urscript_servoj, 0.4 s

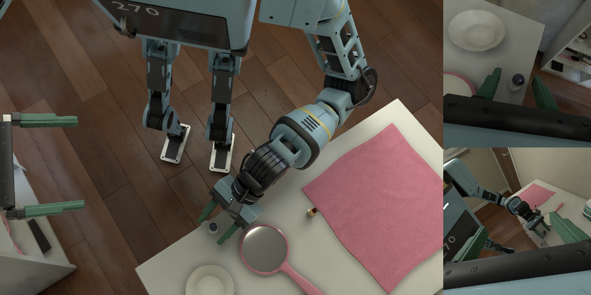R joints 91 21 -40 83 -59 89 -38, 469 -18 426, -37 84 -40, 93 35 -13, 110. L joints 20 34 -23 119 -148 56 0, 464 178 34, 61 -42 -67, -57 -82 -1, 56. Torso joints 466. Camera 595 221 976, -33 -6 -94, -21 98 1
servoj([1.5878, 0.3609, -0.7007, 1.4548, -1.0295, 1.5552, -0.6704]) # right
rq_move(0) # right
servoj([0.3564, 0.5896, -0.4000, 2.0848, -2.5759, 0.9732, -0.0034]) # left
rq_move(126) # left
set_torso([0.466])

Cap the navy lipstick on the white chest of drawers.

servoj([0.3632, 0.5803, -0.4058, 2.0698, -2.5801, 0.9688, -0.0072]) # left
